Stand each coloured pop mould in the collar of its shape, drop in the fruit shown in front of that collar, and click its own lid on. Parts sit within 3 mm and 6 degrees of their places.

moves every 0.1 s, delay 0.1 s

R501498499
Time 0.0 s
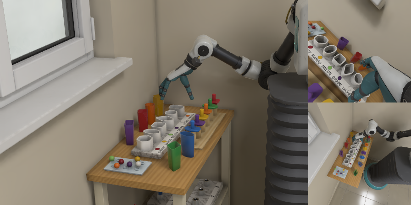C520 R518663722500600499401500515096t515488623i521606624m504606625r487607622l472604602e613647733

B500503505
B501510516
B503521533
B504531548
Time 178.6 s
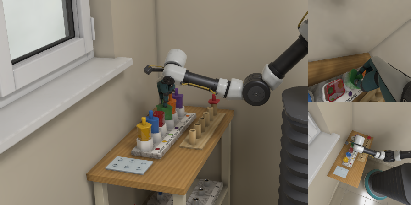C520 R505666718499600501469499595004t515532624i516558626m507545564r490542557l478541552e586639668

R501488499t500490500i499512499m500500502r500500502l500500502
R503479500i499512499m500498504r501498503l501498503
R513475507500501500500t500496500i499508500m500499503r500499506l500499502
R525479516500502500500i500501500m500498505r500499505l501498504
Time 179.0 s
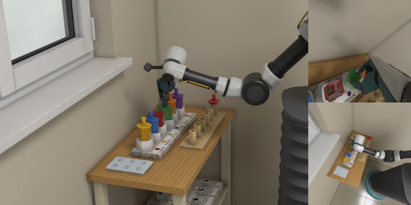C520 R505663718499600500469499595017t515524625i515568626m507544566r490541559l478541553e585639668

R538487524500504500500t500502500m500498504r500500504
R545494529500504500500l501498503
R548497531500505499500m500500502r500500502l500500502
R547497531500505499500m500501502l500500502
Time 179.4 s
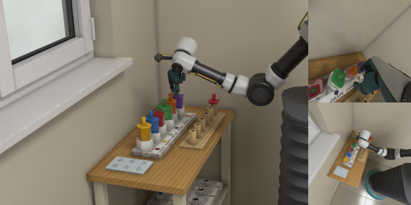C520 R518658727499600500473499596016t515524625i515569626m507541571r490540564l479539557e594643676

R547498531500505499500
R547498531500505500500
R548499532500505500500m499501501
R548499531500505500500
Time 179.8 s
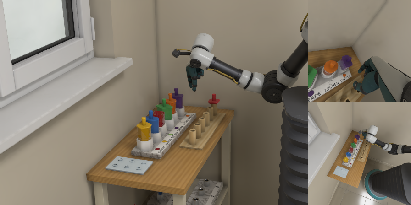C520 R537657740500600500480500598016t515525625i515569626m507542573r490540566l479539559e610645692

R544505529500504499500m500501501
R539511525500504499500m500501501
R527517517
R514517508
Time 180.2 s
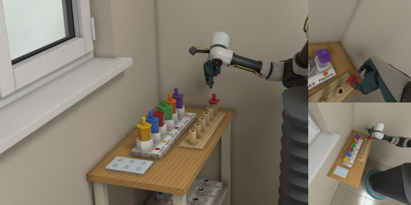C520 R555660752500600500486500599017t515525625i515569626m506543573r490540566l479539559e633638710

R504512502
hold
hold
hold
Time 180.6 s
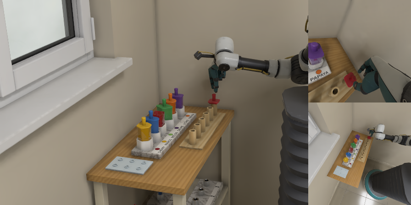C520 R558665754500600500487500599017t515525625i515569626m506543574r490540566l479539559e639636713

hold
R500510499
R499521499
R499526499
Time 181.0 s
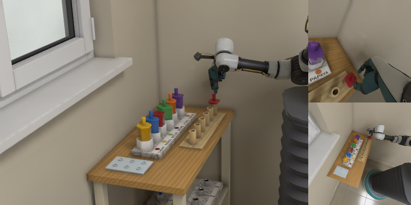C520 R558668754500600500487500599017t515525625i515569626m506543574r490540566l479539559e639637712

R499522499
R500513499
R500505499
hold
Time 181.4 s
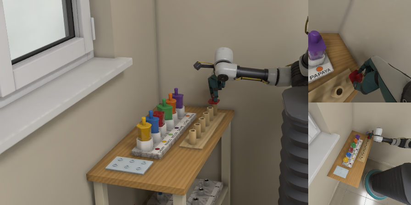C520 R558676754500600500487500599017t515525625i515569626m506543574r490540566l479539559e638641707

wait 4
R499498499
hold
R499498499
hold
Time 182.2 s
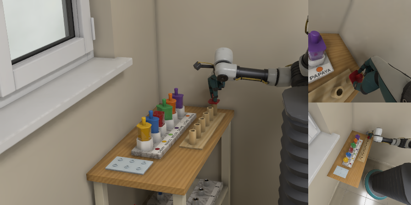C520 R557676754500600500487500599017t515525625i515569626m506543574r490540566l479539559e638641707

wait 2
Rt500506500i500494500
hold
Rt500506500i500493500
Rt500505500i500493500
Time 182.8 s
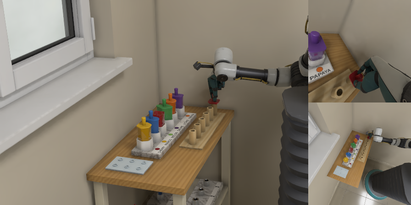C520 R557676754500600500487500599010t515529625i515564626m506544574r490540566l479539559e638641707

Rt500505500i501493500
Rt500505500i501493500
Rt500502499i500496499
Rt501506498i501493497m500500499r500500499l500500499
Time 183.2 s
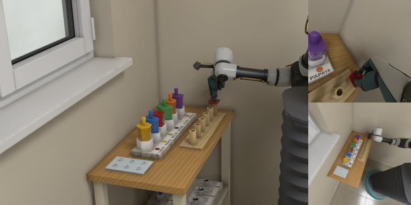C520 R557676754500600500487500599004t515533625i516559627m506544574r490540566l479539559e638641707

Rt501508497i501491496m500500497r500500497l501500497
Rt501510497i501491497
Ri501492498m500500497r500500497
Rt500509498m500500497r500500497l501501498
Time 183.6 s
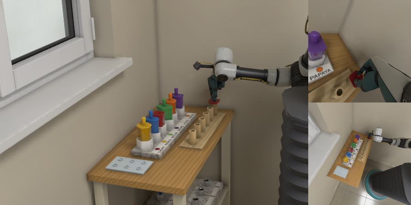C520 R557676754500600500487500599003t515533624i516558626m506544571r490540563l479539557e638641707

R500491499m500500497l500500498
R500479499
R500466499500501501500t501508498m500500497r500501497l500501498
R500460498
